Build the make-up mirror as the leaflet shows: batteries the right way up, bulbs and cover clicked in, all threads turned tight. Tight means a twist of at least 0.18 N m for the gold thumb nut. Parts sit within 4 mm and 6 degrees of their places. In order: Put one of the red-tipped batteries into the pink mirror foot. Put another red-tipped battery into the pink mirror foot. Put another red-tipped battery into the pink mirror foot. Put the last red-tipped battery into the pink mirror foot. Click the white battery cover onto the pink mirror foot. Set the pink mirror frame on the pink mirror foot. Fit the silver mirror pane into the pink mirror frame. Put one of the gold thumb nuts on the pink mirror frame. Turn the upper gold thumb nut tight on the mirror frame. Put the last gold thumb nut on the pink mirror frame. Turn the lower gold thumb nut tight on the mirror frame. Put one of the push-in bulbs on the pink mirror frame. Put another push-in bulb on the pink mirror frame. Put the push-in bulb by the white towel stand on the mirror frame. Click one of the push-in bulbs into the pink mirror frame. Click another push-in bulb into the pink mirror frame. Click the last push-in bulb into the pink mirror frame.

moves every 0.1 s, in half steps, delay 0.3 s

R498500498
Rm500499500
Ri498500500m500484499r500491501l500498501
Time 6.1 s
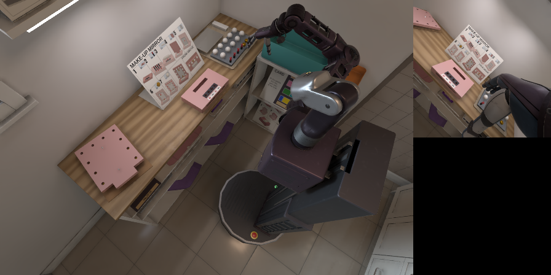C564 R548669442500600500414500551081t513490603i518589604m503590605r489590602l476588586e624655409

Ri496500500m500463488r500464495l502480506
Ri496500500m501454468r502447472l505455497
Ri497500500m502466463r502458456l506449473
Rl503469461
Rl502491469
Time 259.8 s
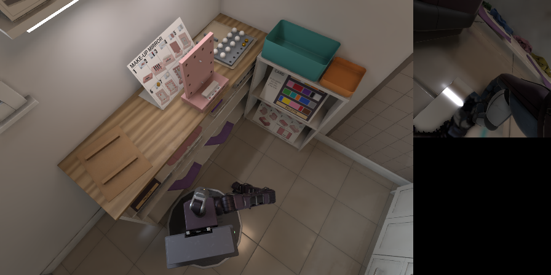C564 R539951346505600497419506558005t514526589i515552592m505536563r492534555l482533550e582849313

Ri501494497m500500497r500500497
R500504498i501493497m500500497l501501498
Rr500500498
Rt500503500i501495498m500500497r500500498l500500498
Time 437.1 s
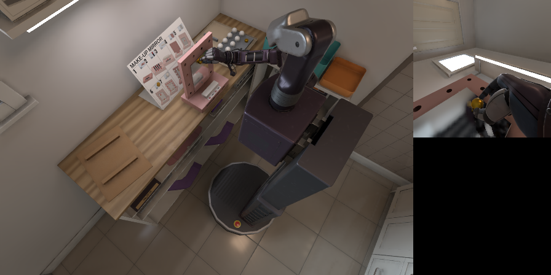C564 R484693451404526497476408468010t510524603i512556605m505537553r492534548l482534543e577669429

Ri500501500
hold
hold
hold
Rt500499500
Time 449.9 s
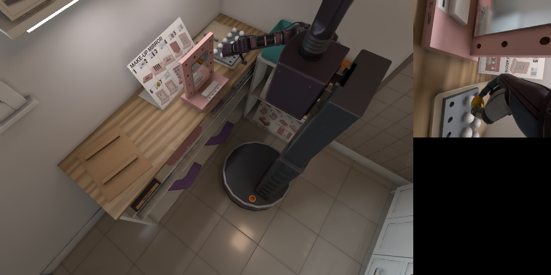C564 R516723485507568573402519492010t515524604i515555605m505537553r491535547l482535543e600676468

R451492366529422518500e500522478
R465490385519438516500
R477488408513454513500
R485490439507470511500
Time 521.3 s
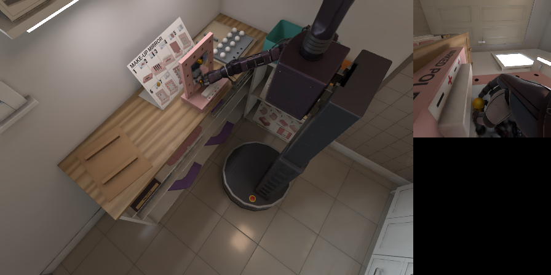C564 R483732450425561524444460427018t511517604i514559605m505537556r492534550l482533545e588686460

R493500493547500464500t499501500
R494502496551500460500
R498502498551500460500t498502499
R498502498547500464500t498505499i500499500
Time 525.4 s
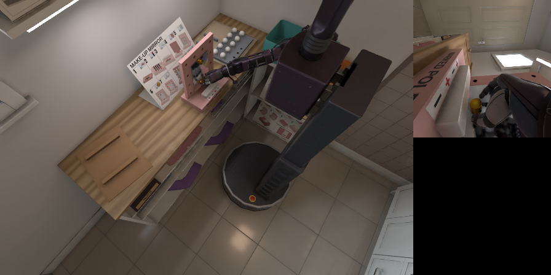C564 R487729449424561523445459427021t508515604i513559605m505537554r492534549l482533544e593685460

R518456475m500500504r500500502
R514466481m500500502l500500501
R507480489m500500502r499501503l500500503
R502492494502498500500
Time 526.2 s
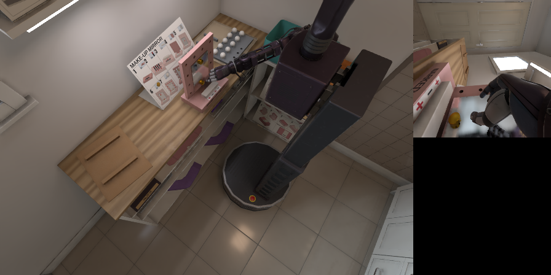C564 R493717443424561523445460426020t512516604i512561605m505536562r491534555l482533550e599677467

R500500498i500501500
Rt501496501i501506501m500501506
Rt500487502i502513502m499506523
Rt500479500i504521500m498527538
Rt500478498i504518499m500546535
Ri503513497m501543518
Ri504507498m501528503
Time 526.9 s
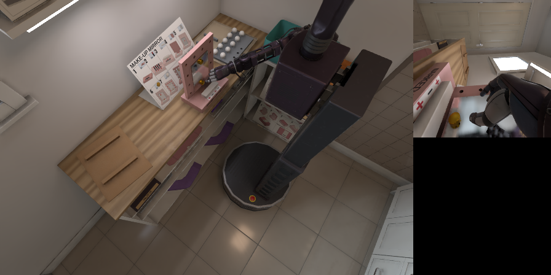C564 R493717443424561523446460426035t512508606i514572607m504538578r492534556l482533550e598678467

Rm501513499
Ri502503499
R502500502498504500500t500507501i501493500m500490500
R511502513490514497500t500511501i500489500m500487500
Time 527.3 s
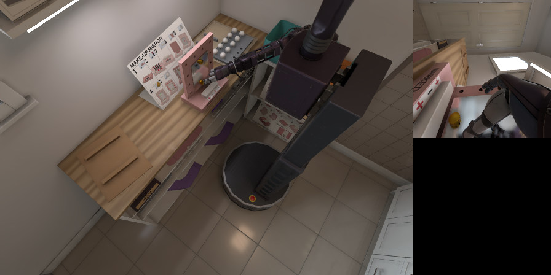C564 R493717443424561523446460426081t512490603i519586605m505586605r492534556l482533550e598678467

R518504524482524497500t500515501i500489500m500488500
R524504530478530494500t500512500i500490499m500488500
R525504532478532494500t500506500i500496500m500495500
R525506532478532494500t500505500i500495500m500495500
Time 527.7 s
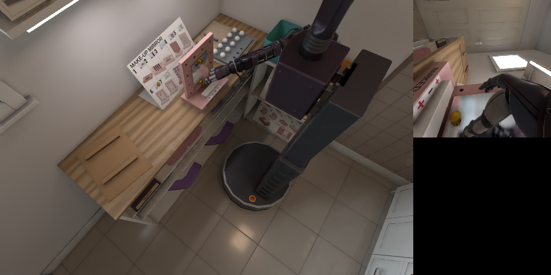C564 R494718445427563525440457432067t512498605i520577606m505578605r492534556l482533550e602679465

R523506534478532494500t500508500i500497500e527502488
R523504536476532494500t500501500i500499500m500499500e525498494
R523504536478532494500t501509499i500495499m500495499r500500499
R521506536478532494500t500499500i500499500m500499500r499500500
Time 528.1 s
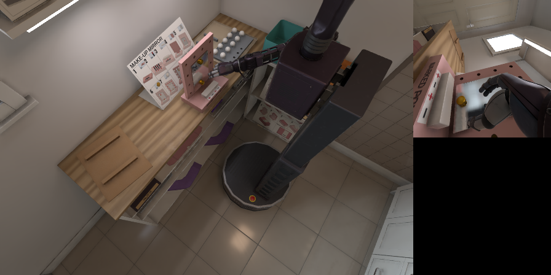C564 R500719452436571530425451456049t512508605i520570605m505570605r492534556l482533550e609680462

R519506536478532494500t500498500i500501500
R519504538478532494500
R519504540478530494500i500501500
R517506540477530492500r501500500
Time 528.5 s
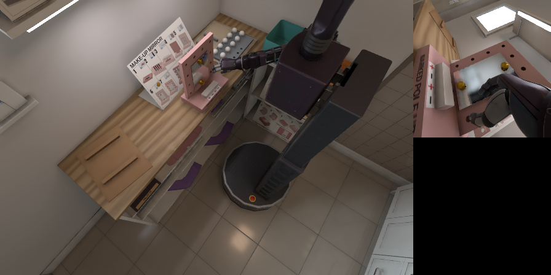C564 R505720461446578531416449483041t513513604i520567605m505567605r491534555l482533550e613680460

R515506541477532492500
R514504543478532494500
R514504543478532494500
R513504543479532492500
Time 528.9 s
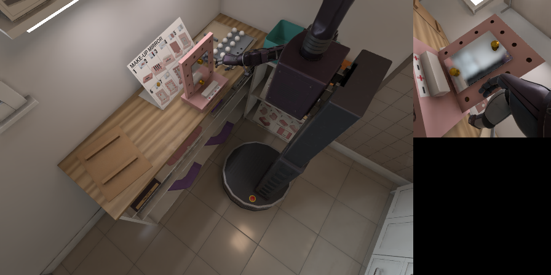C564 R510722469457586528413452511046t512510604i520569605m505568605r492534555l482533550e614679461

R510504545479532492500
R510504545478532494500
R510506545478532494500
R510506547478532494500
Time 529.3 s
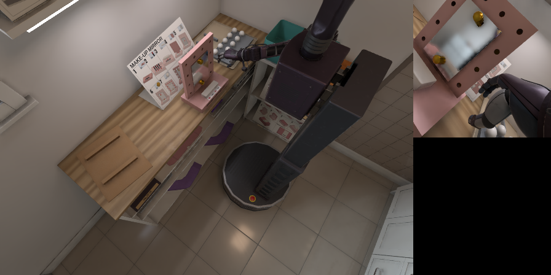C564 R513723479467592522417461539046t512510604i520569605m505568605r492534555l482533550e613678462

R510504549478530494500
R506504551476530494500e478488518
R502504554477532492500e470490520
R493504560479532492500e460496517
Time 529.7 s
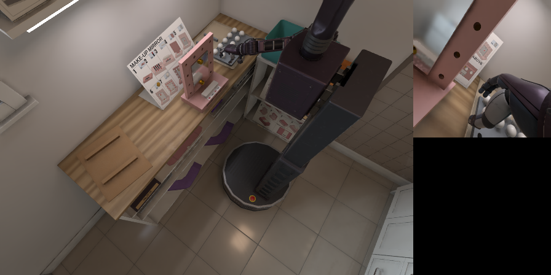C564 R516725489475596513428473563046t512510604i520569605m505568605r492534555l482533550e610677464

R487508563478530494500
R482516569478530494500
R481526561482526495500
R487534535490518495500
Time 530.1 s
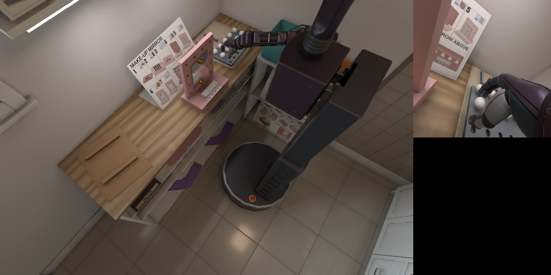C564 R516726501481598501444488582046t512510604i520569605m505568605r492534555l482533550e602676468

R495534514496508498500
R500520502
hold
hold
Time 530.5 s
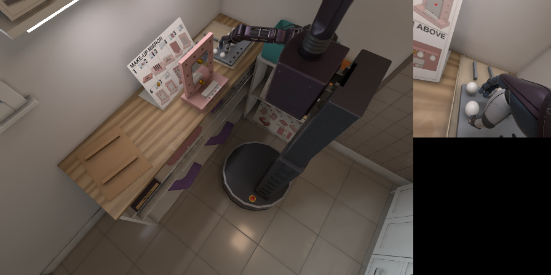C564 R513732511484598492457500590046t512510604i520569605m505568605r492534555l482533550e592678468

hold
R498512498
R498524498502500498500t500505500i500495500m500495500
R500526496
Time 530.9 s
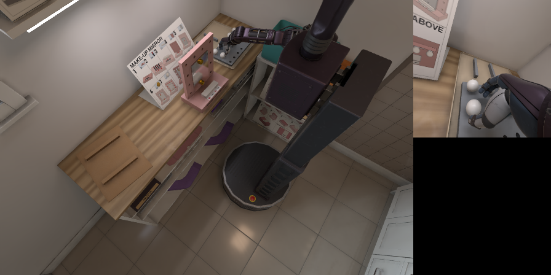C564 R513734512484598492458500591046t512510604i520569605m505568605r492534555l482533550e592678467

R500522496t500505500i500495500m500495500
R500512498t500504500i500495500m500495500
Rt500504500i500495500m500495500
Rt500504500i500496500m500495500
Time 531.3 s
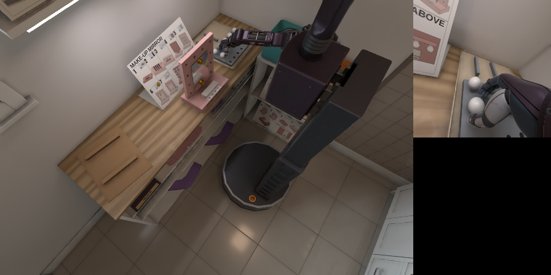C564 R513738512485599493457500591038t513514605i520564605m505564605r492534555l482533550e590680466

Rt500499500i500496500m500495500
Rt500506499i500498500m500498499
Rt501519495i499493498m500493497r500500498l501500498
R500496498t503529490i499489496m500489495
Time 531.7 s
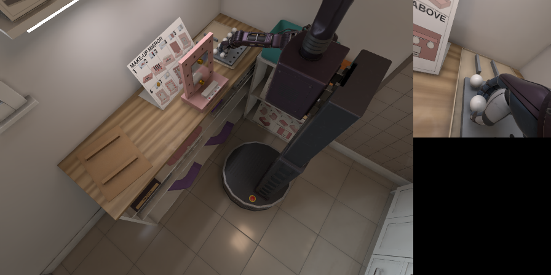C564 R513740512485599493457500591030t513517605i520560605m505559605r492534555l482533550e590680466

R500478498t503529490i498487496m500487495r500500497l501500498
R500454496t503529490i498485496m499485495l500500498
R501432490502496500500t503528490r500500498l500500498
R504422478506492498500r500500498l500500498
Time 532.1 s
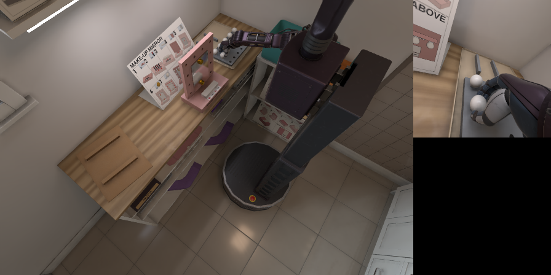C564 R513739512485599493458500591027t513519604i520559605m505559605r492534554l482533548e590680466

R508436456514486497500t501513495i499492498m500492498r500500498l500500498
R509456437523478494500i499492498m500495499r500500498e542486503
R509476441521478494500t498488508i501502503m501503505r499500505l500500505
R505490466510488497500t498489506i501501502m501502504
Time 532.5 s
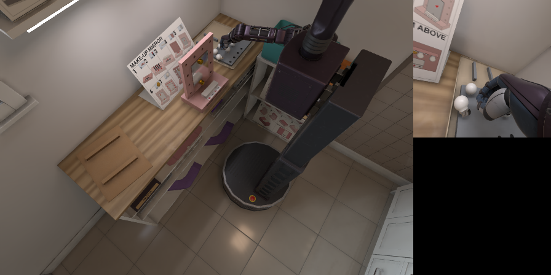C564 R514725509485599496454497589000t514542597i519548602m504545601r492534551l482533546e597676469

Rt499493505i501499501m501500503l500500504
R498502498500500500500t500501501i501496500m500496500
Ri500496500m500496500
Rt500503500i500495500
